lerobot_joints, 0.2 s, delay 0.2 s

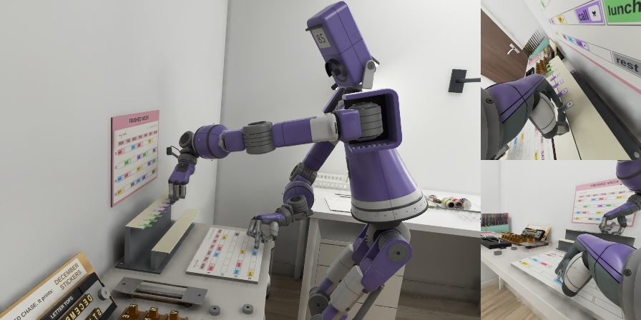R joints 48 5 -92 91 -44 -44 110, 324 262 37, 20 67 -72, 83 28 49, 0, tips 21 44 80, 18 47 124, 6 43 74, -10 40 66. L joints 96 9 -89 41 49 -102 124, 614 199 117, 0 6 -100, 3 -100 -6, 5, tips 17 -30 106, 18 -57 108, 6 -43 74, -10 -40 66. Torso joints 476. Base. Camera 246 1287 519, 14 -97 -21, -98 -16 8
{"right_j1.pos": 47.7, "right_j2.pos": 5.3, "right_j3.pos": -91.8, "right_j4.pos": 91.3, "right_j5.pos": -44.0, "right_j6.pos": -44.0, "right_j7.pos": 110.3, "right_grip.pos": 0, "right_thumb_x.pos": 21.0, "right_thumb_y.pos": 44.2, "right_thumb_z.pos": 80.3, "right_index_x.pos": 17.8, "right_index_y.pos": 46.6, "right_index_z.pos": 124.1, "right_middle_x.pos": 5.9, "right_middle_y.pos": 43.4, "right_middle_z.pos": 74.3, "right_ring_x.pos": -10.0, "right_ring_y.pos": 40.4, "right_ring_z.pos": 66.5, "left_j1.pos": 95.9, "left_j2.pos": 8.9, "left_j3.pos": -89.2, "left_j4.pos": 41.2, "left_j5.pos": 48.8, "left_j6.pos": -102.0, "left_j7.pos": 124.5, "left_grip.pos": 5, "left_thumb_x.pos": 17.4, "left_thumb_y.pos": -29.7, "left_thumb_z.pos": 106.4, "left_index_x.pos": 18.4, "left_index_y.pos": -56.5, "left_index_z.pos": 108.2, "left_middle_x.pos": 6.1, "left_middle_y.pos": -43.2, "left_middle_z.pos": 74.0, "left_ring_x.pos": -9.9, "left_ring_y.pos": -40.5, "left_ring_z.pos": 65.9, "t1.pos": 476.1, "forward.pos": 0.0, "left.pos": 0.0, "turn_left.pos": 0.0}

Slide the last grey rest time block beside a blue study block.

{"right_j1.pos": 47.7, "right_j2.pos": 5.3, "right_j3.pos": -91.8, "right_j4.pos": 91.4, "right_j5.pos": -44.0, "right_j6.pos": -44.0, "right_j7.pos": 110.2, "right_grip.pos": 0, "right_thumb_x.pos": 20.9, "right_thumb_y.pos": 44.4, "right_thumb_z.pos": 80.4, "right_index_x.pos": 17.2, "right_index_y.pos": 47.5, "right_index_z.pos": 124.4, "right_middle_x.pos": 5.9, "right_middle_y.pos": 43.4, "right_middle_z.pos": 74.2, "right_ring_x.pos": -10.0, "right_ring_y.pos": 40.4, "right_ring_z.pos": 66.4, "left_j1.pos": 95.9, "left_j2.pos": 8.8, "left_j3.pos": -89.2, "left_j4.pos": 41.0, "left_j5.pos": 48.9, "left_j6.pos": -101.9, "left_j7.pos": 124.4, "left_grip.pos": 2, "left_thumb_x.pos": 17.4, "left_thumb_y.pos": -31.7, "left_thumb_z.pos": 105.4, "left_index_x.pos": 18.5, "left_index_y.pos": -54.0, "left_index_z.pos": 106.3, "left_middle_x.pos": 6.1, "left_middle_y.pos": -43.2, "left_middle_z.pos": 71.0, "left_ring_x.pos": -9.9, "left_ring_y.pos": -40.5, "left_ring_z.pos": 62.9, "t1.pos": 476.0, "forward.pos": 0.0, "left.pos": 0.0, "turn_left.pos": 0.0}
